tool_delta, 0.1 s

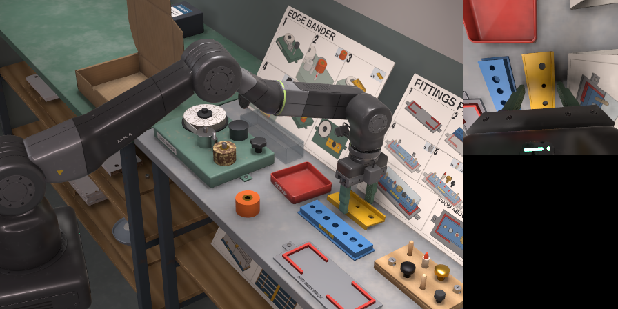R 264 1072 1406, -6 100 -4, 84 7 54, 66. Base. Camera 1095, -1 55 83, 100 2 0

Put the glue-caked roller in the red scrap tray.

R504495470500501501500 B500500500
